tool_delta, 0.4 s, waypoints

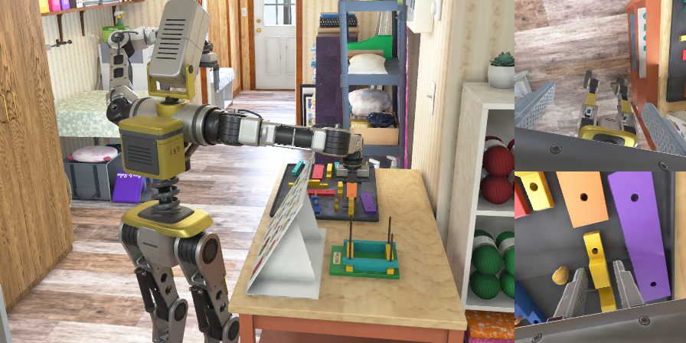R 314 764 1829, 0 100 0, 99 0 -16, 34. L -212 393 2070, 0 100 0, 86 0 -52, 110. Base. Camera 797, -1 34 94, 100 3 0

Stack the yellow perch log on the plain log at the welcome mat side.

R500500500500500500466 L500500500 B499500500
